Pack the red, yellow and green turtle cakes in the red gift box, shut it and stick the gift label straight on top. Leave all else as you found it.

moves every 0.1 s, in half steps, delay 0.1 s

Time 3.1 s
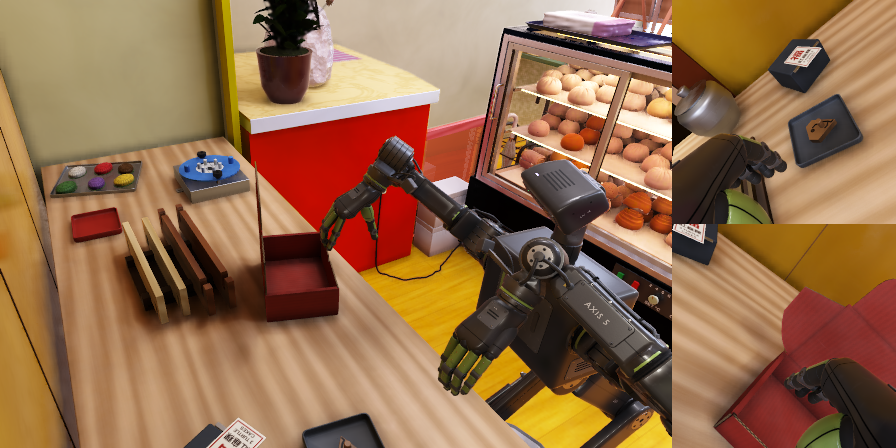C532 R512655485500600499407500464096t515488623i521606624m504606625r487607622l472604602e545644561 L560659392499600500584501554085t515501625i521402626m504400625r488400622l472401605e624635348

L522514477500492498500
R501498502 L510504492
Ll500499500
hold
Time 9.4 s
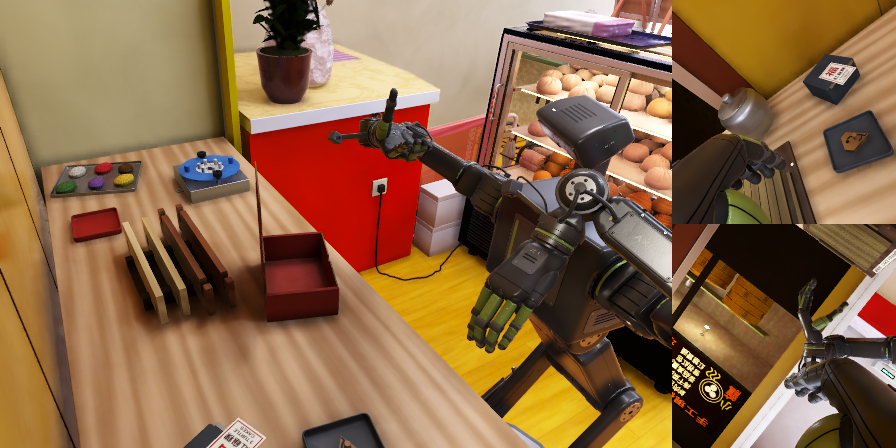C532 R528576473504415448529551419096t515488623i521606624m504606625r487607622l472604602e556631580 L564627388500600500582500558090t515505625i521401626m504400626r488400622l473403606e631603345

R387492492485490366500
R412498482485486372500
R454494480487488387500
R492488483489490404500
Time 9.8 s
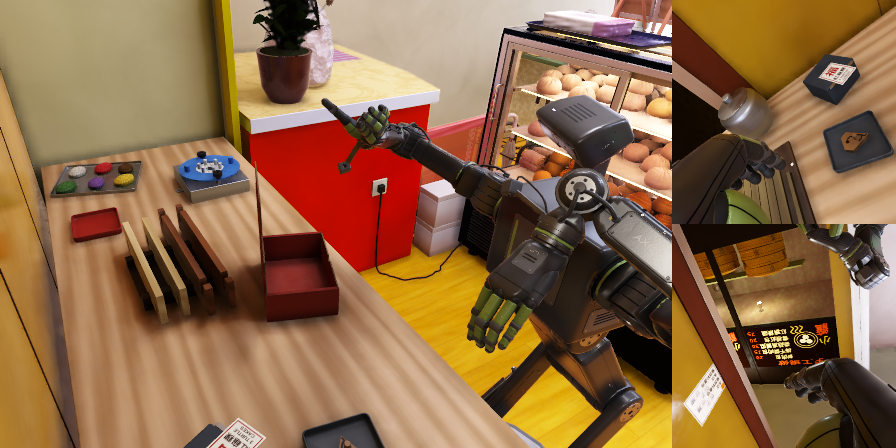C532 R502575473432443454559496419096t515488623i521606624m504606625r487607622l472604602e553630578 L564627388500600500582500558090t515505625i521401626m504400626r488400622l473403606e631603345

R519492484493490416500
R531504485496490418500
R541518486500490419500
R551532486504492420500
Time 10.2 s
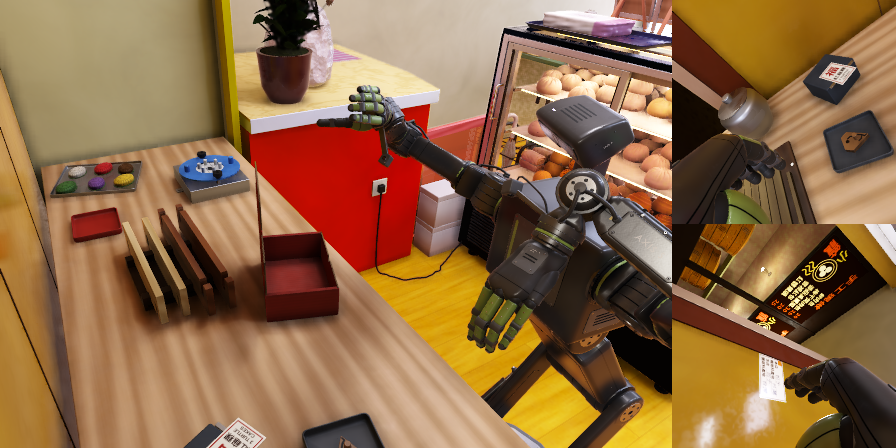C532 R502577469414495449547453425096t515488623i521606624m504606625r487607622l472604602e551627575 L564627388500600500582500558090t515505625i521401626m504400626r488400622l473403606e631603345

R561538489507492423500
R570542493511494426500
R575544498515496432500e494484490
R577544505518498438500e493486488
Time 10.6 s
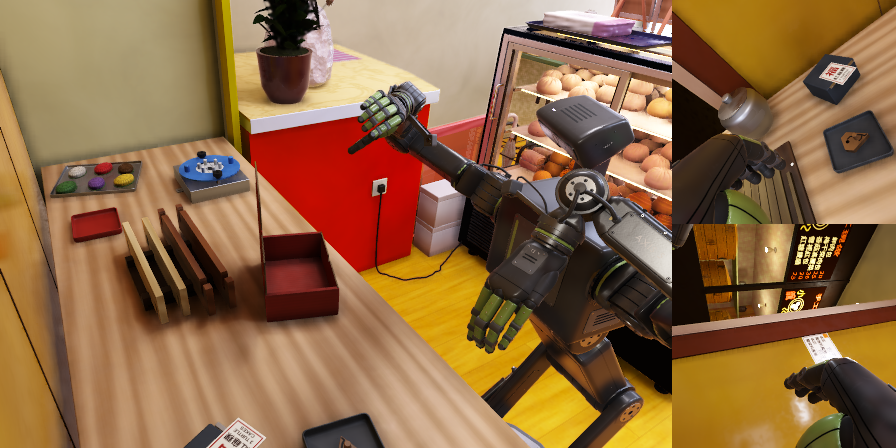C532 R515587466429544445519437425096t515488623i521606624m504606625r487607622l472604602e550623573 L564627387500600500582500558090t515505625i521401626m504400626r488400622l473403606e631603345

R578546510519500443500e496486491
R578544518522502448500e498488493
R577540524524502453500e498486493
R574538527525504459500e498486493
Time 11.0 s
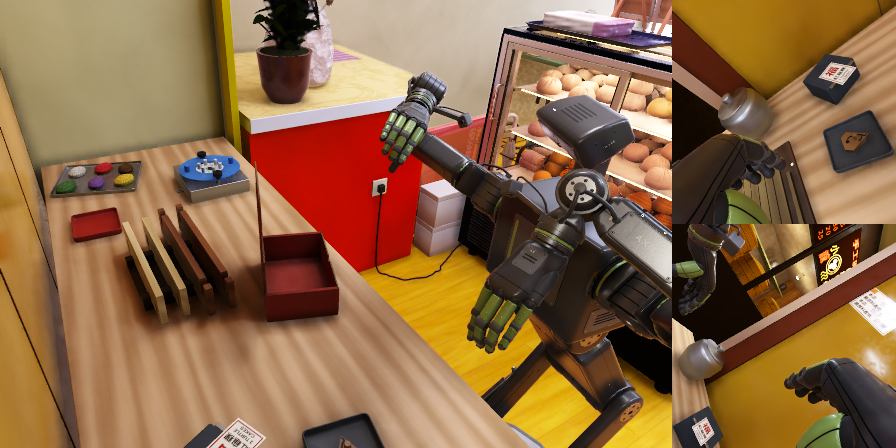C532 R533599469457577454492445417096t515488623i521606624m504606625r487607622l472604602e549620572 L564627387500600500582500558090t515505625i521401626m504400626r488400622l473403606e631603345

R567534529523506465500e498488493
R560532532524506469500e498490493
R556528533523506473500e500490494
R550524531522506477500e499490496
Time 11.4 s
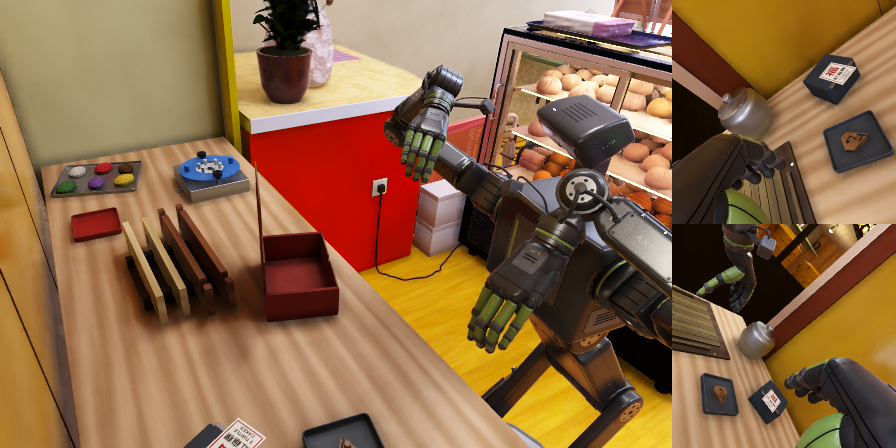C532 R548608476479593470477466409096t515488623i521606624m504606625r487607622l472604602e549618570 L564627388500600500582500558090t515505625i521401626m504400626r488400622l473403606e631603345

R542518531519506482500e499492496
R536516528518506486500e499492496
R529514524516506487500e499494496
R524510520513504491500e499494496
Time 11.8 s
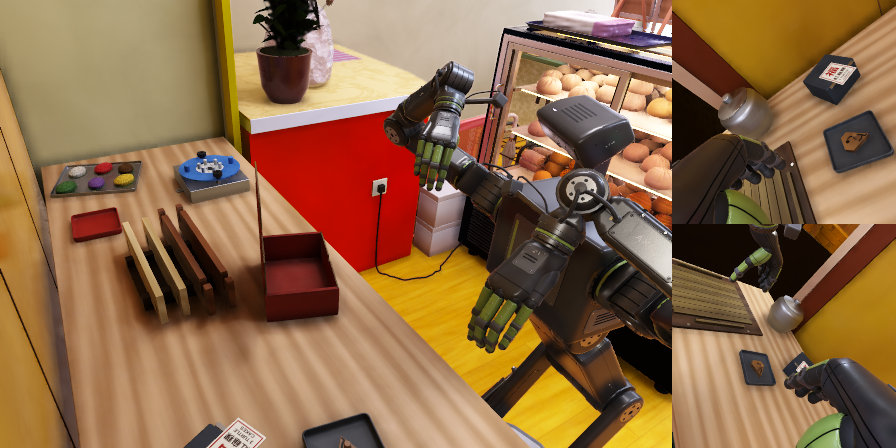C532 R558613483492599485468483407096t515488623i521606624m504606625r487607622l472604602e549616570 L564627388500600500582500558090t515505625i521401626m504400626r488400622l473403606e631603345

R518506517510502494500
R514504512507502496500
R507502506
R503500503
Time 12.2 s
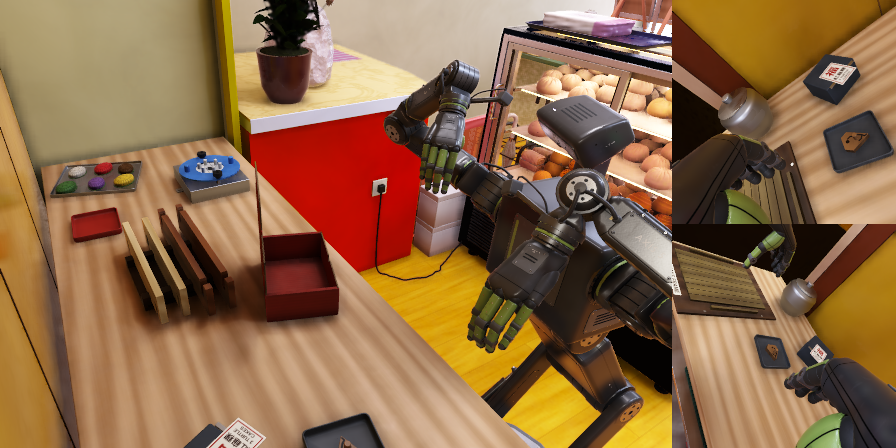C532 R562615487497600493465492406096t515488623i521606624m504606625r487607622l472604602e549615569 L564627388500600500582500558090t515505625i521401626m504400626r488400622l473403606e631603345

hold
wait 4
R504496499
hold
hold
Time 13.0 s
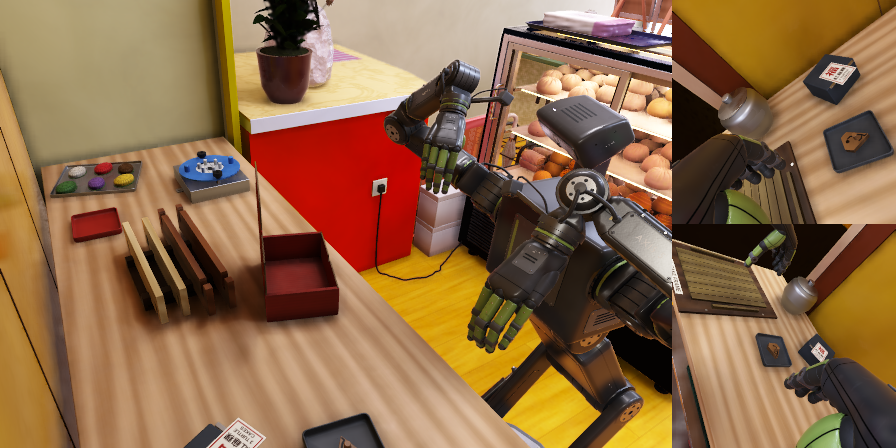C532 R562615487498600493465493406096t515488623i521606624m504606625r487607622l472604602e549615569 L564627388500600500582500558090t515505625i521401626m504400626r488400622l473403606e631603345

hold
B500498500
B500494500
B500488499
B500482499
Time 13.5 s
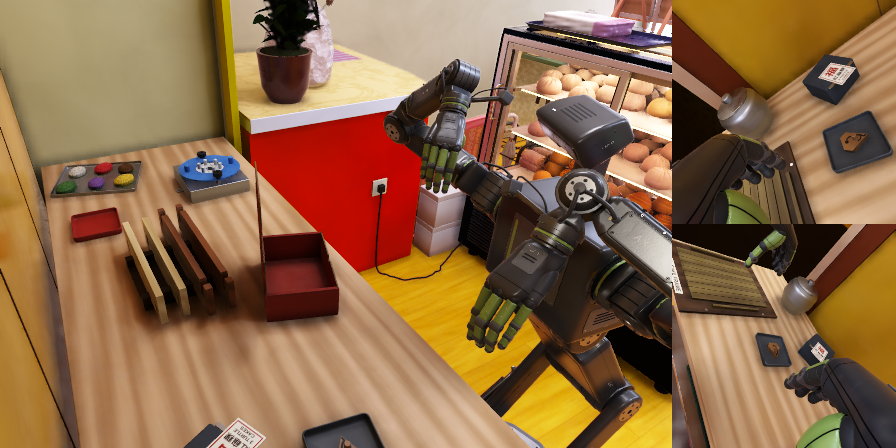C532 R562615488497600493465493406096t515488623i521606624m504606625r487607622l472604602e549615570 L564627388500600500582500558090t515505625i521401626m504400626r488400622l473403606e630603346

R499500510500500500500 B500476498
B500470498
B500465498
B500460498
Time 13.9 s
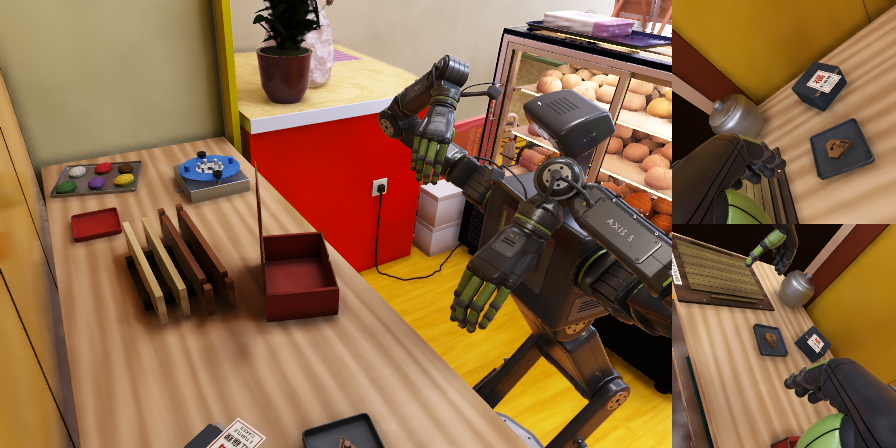C532 R558615499497600494465493407096t515488623i521606624m504606625r487607622l472604602e546615580 L559627400500600500582500557090t515505625i521401626m504400626r488400622l473403606e626603355

B499455497
B499451497
R501498504 B500447497
B500444496
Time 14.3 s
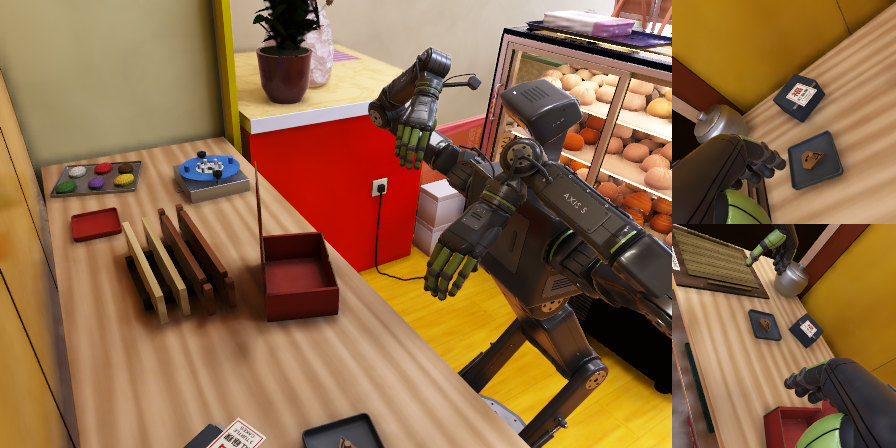C532 R551615519497600494464493407096t515488623i521606624m504606625r487607622l472604602e540615599 L552627419500600500583500556090t515505625i521401626m504400626r488400622l473403606e618603373

B500441496
B499438496
B499436496
B500435496
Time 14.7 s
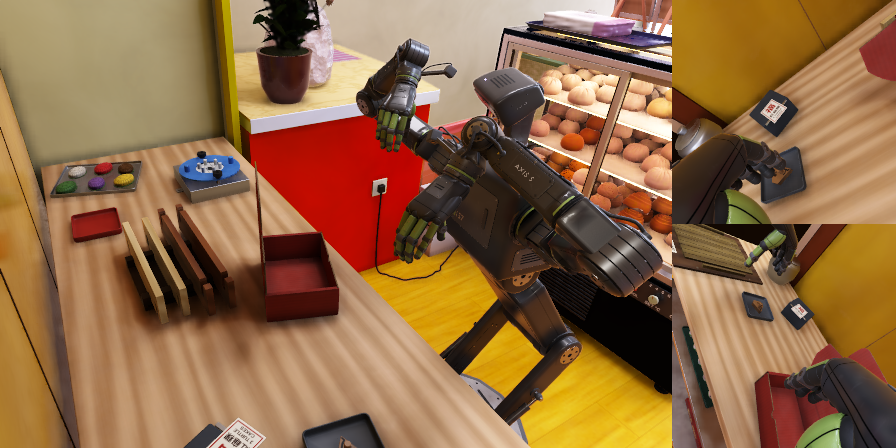C532 R542615544497600494463493407096t515488623i521606624m504606625r487607622l472604602e532615623 L541627444500600500583500555090t515505625i521401626m504400626r488400622l473403606e608603397

B500434496
B500434496
B499434496
B499435496
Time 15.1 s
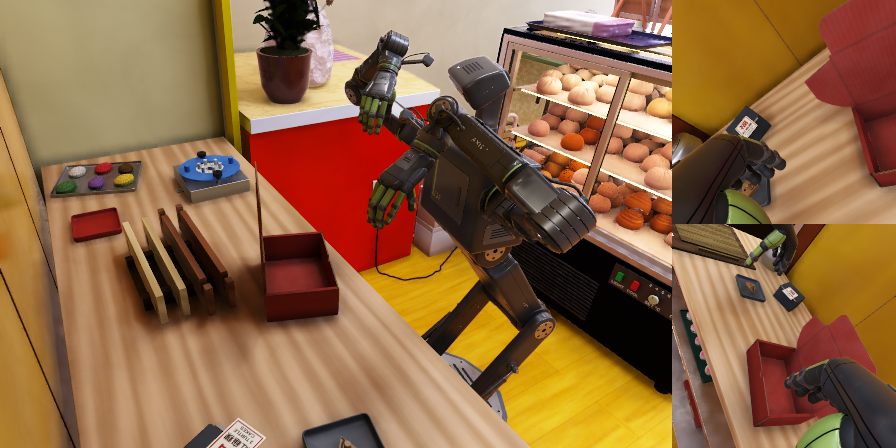C532 R532615573497600493462493408096t515488623i521606624m504606625r487607622l472604602e524615651 L530627473500600500584500554090t515505625i521401626m504400626r488400622l473403606e597603425

B500437496
B500439496
B499441496
B499443496
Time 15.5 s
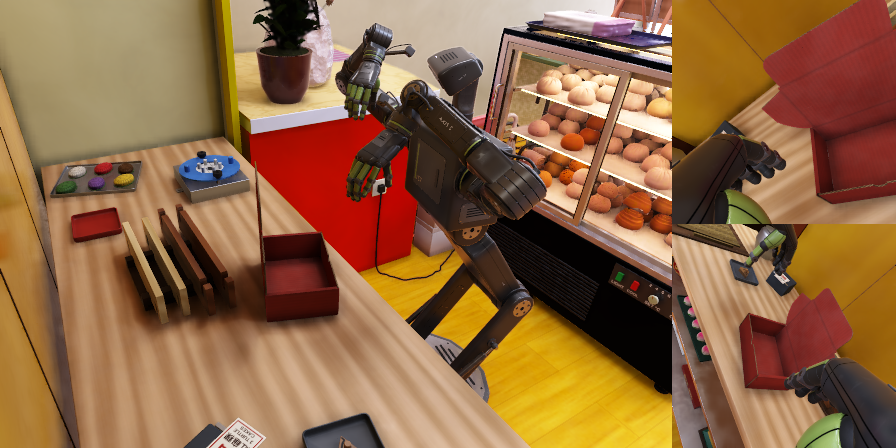C532 R523615600497600493461493408096t515488623i521606624m504606625r487607622l472604602e516615679 L521627500500600500585500553090t515505625i521401626m504400626r488400622l473403606e586603451

B500447497
B500451497
B500456497
B500460497
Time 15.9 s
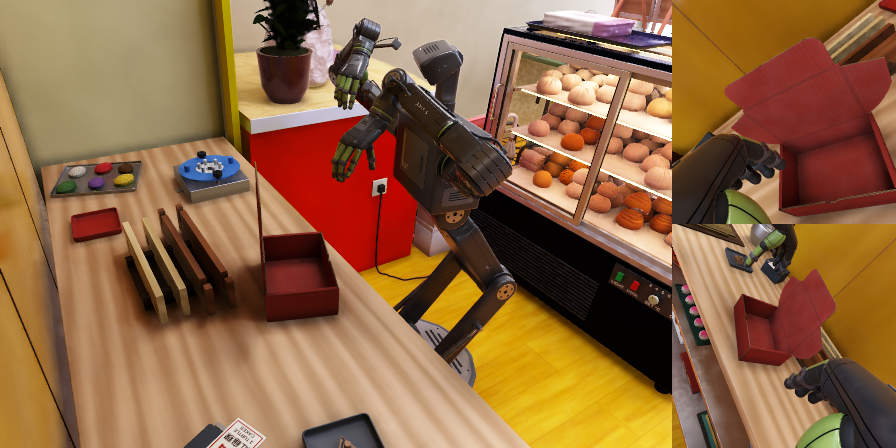C532 R517615622497600493460493409096t515488623i521606624m504606625r487607622l472604602e509615702 L513626523500600500585500552090t515505625i521401626m504400626r488400622l473403606e577603473

B500465498
B500471498
B500476499
B500482499
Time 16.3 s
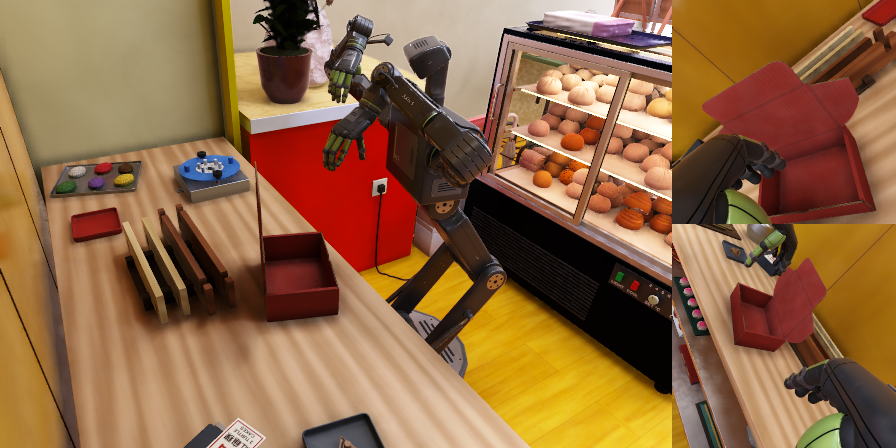C532 R512615636497600493459493409096t515488623i521606624m504606625r487607622l472604602e505614717 L508627537500600500585500552090t515505625i521401626m504400626r488400622l473403606e572603488

B500488499
B500494499
B501498498
B505498492
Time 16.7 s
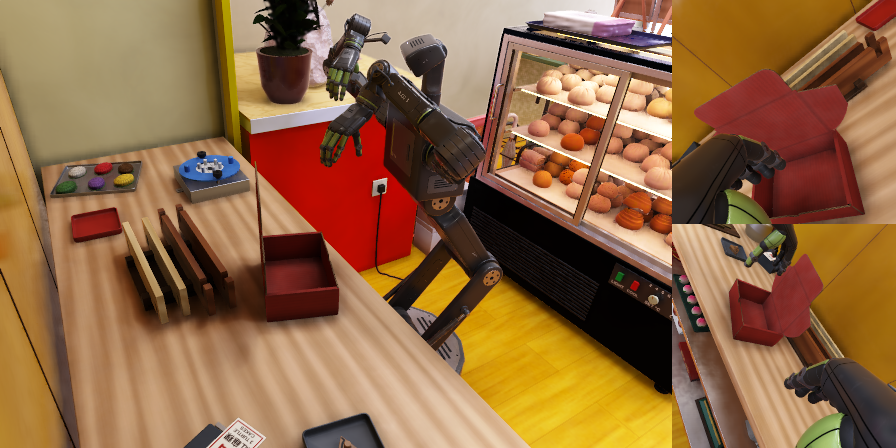C532 R511615641497600493459493409096t515488623i521606624m504606625r487607622l472604602e504614723 L506627541500600500586500552090t515505625i521401626m504400626r488400622l473403606e570603494

B510496483
B515493474
L493500504498500500500 B520491466
B525489458
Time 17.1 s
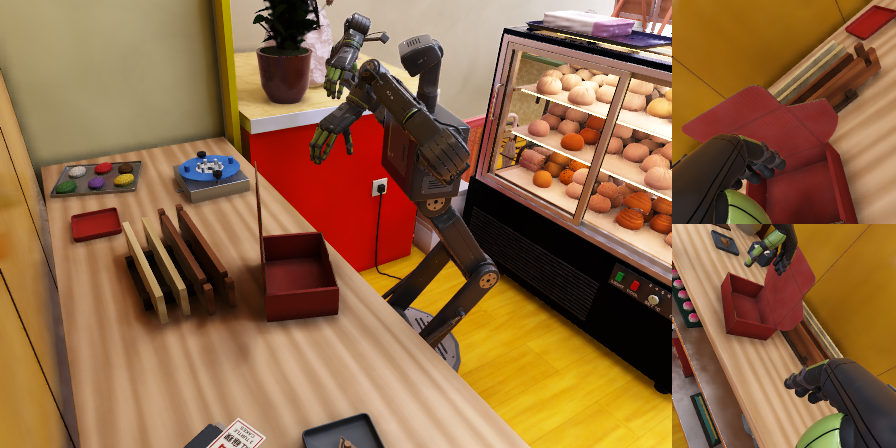C532 R508614644496600494454493412096t515488623i521606624m504606625r487607622l472604602e505615727 L498626545499600500588500547090t515505625i521401626m504400626r488400622l473403606e560603495

B529486451
B532484444
B535483438
B538481432
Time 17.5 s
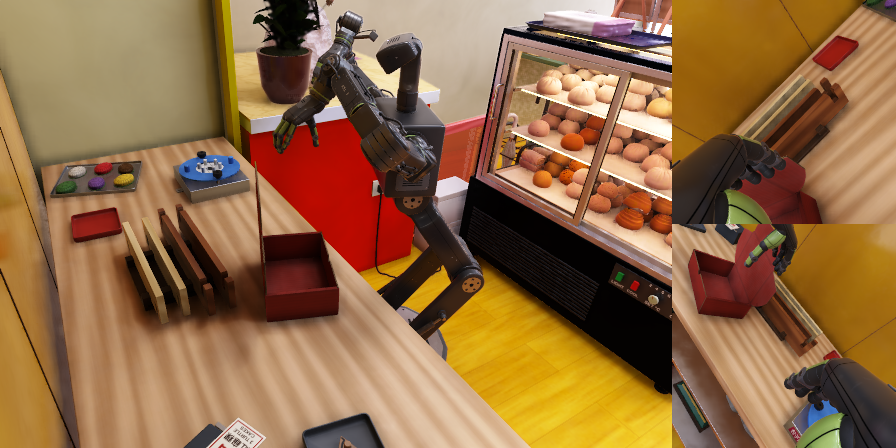C532 R499615658496600494440493420096t515488623i521606624m504606625r487607622l472604602e508615739 L472627561500600500595501532090t515505625i521401626m504400626r488400622l473403606e529603501

B541480428
B543479424
B545478422
B546476419
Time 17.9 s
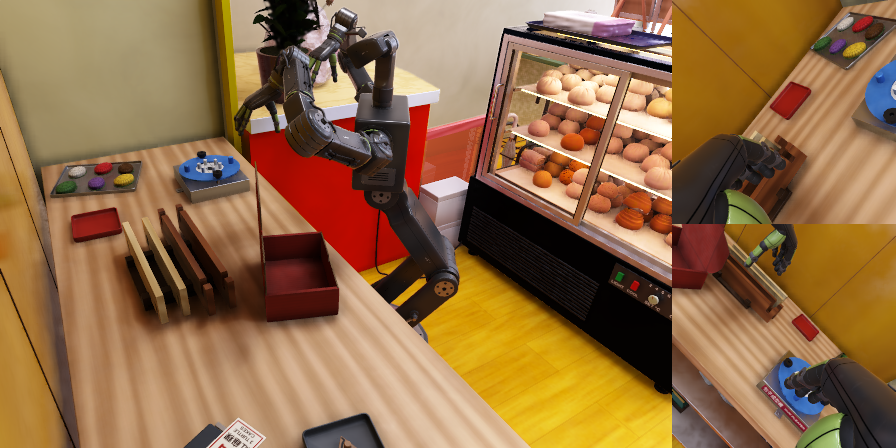C532 R490615678495600496424493435096t515488623i521606624m504606625r487607622l472604602e517615755 L443627590500600500599500511090t515505625i521401626m504400626r488400622l473403606e486603518

B547476418
B547476418
B546476419
B545477420
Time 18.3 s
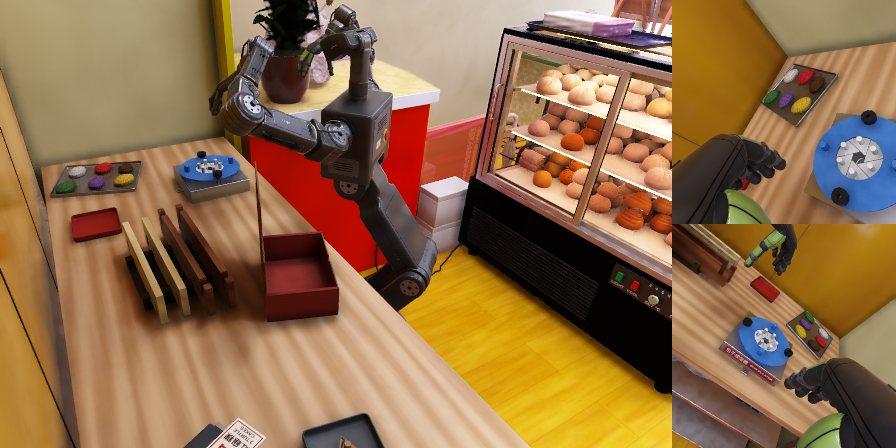C532 R485615704494600497411493456096t515488623i521606624m504606625r487607622l472604602e530615771 L418627630500600500599500486090t515505625i521401626m504400626r488400622l473403606e442603549

B544478422
B542479427
B539480431
B536482436
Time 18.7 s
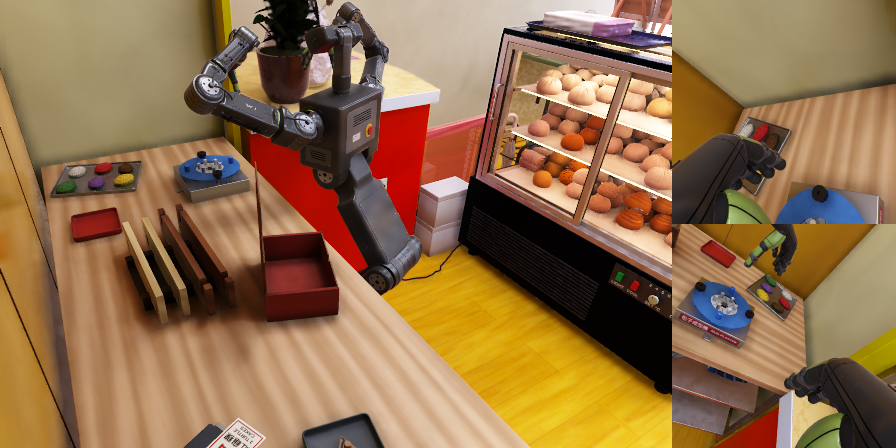C532 R487615728493600498403493478096t515488623i521606624m504606625r487607622l472604602e547615783 L405627671500600500593500463090t515505625i521401626m504400626r488400622l473403606e409603588

B533484442
B530486448
B526488455
B521491463
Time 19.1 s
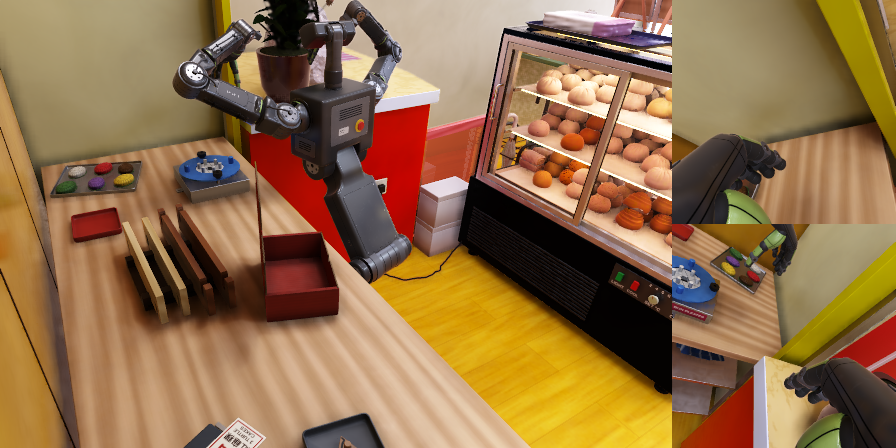C532 R492615745493600499400493495096t515488623i521606624m504606625r487607622l472604602e561615789 L401627703499600500585500448090t515505625i521401626m504400626r488400622l473403606e391603622

B517493471
B512495479
B507497488
L501498496
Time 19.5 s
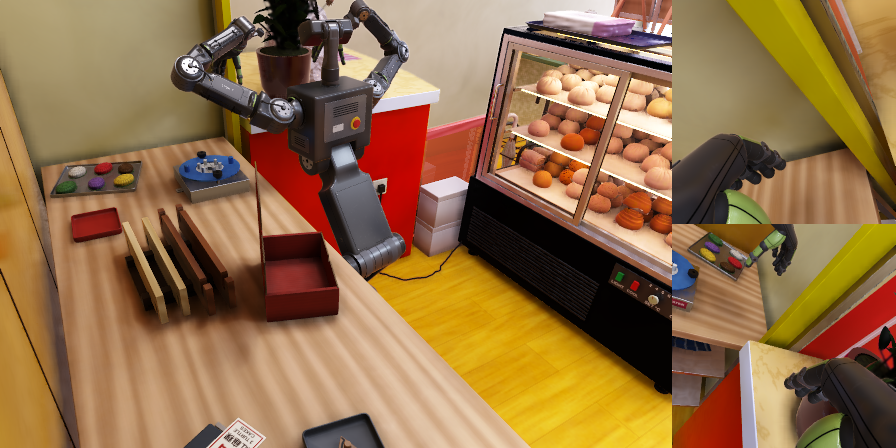C532 R495615753493600500400493503096t515488623i521606624m504606625r487607622l472604602e569615791 L402627718499600500581500441090t515505625i521401626m504400626r488400622l473403606e383603641

hold
hold
hold
hold
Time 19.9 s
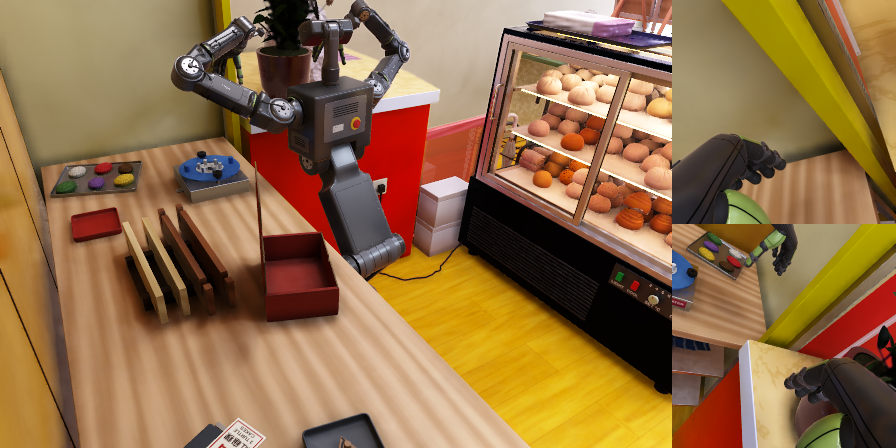C532 R496615752493600500400493503096t515488623i521606624m504606625r487607622l472604602e569615791 L402626718499600500581501441090t515505625i521401626m504400626r488400622l473403606e383603642

hold
hold
hold
hold
L486506490500498500500t500492500i500508500m500508500r500508500l500505502
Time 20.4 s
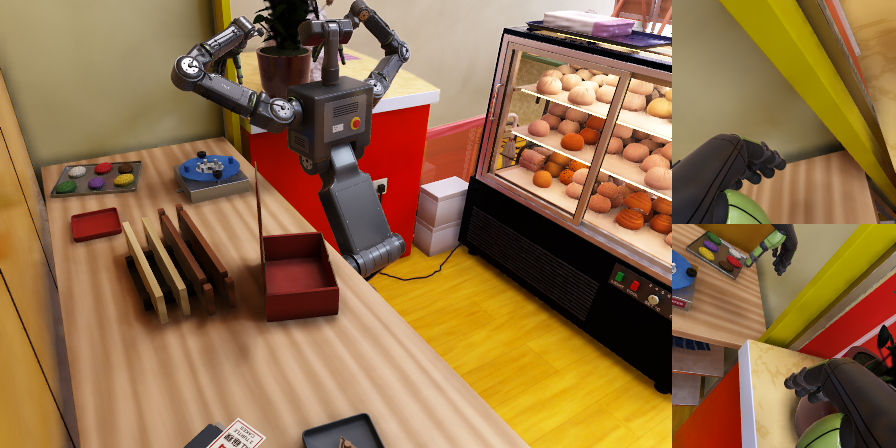C532 R495615752493600500400493503096t515488623i521606624m504606625r487607622l472604602e569615791 L402627719500600500581500441090t515505625i521401626m504400626r488400622l473403606e383603642

L467514483500496500500t500495501i500502501m500501500r500506500l500501501
L447526474500494500500t500481501i500509501m500504500r500505500l500501500
L428534467500492500500t500497500i500502500m500505500r500505500l500501500
L417538460500492500500t500501499i500506499m500504500
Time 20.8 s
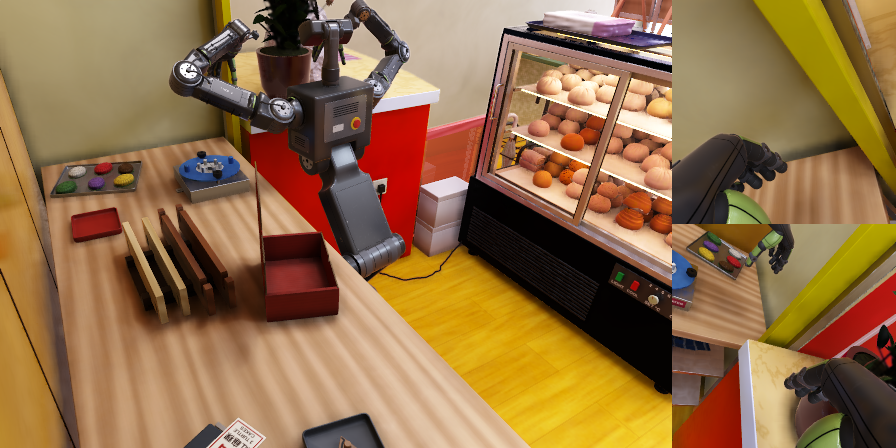C532 R496615752493600500400493503096t515488623i521606624m504606625r487607622l472604602e569615791 L395630716499600500582500443078t515497626i521405627m504404626r488406622l473408608e381608638

L413540459500492500500t500504499i500499499m500505500
L413540459502490500500i500501499l499497499
L415540462502490500500t500490500i500503500m500503500
L417540462500490502500t501473498i500514500m500507499
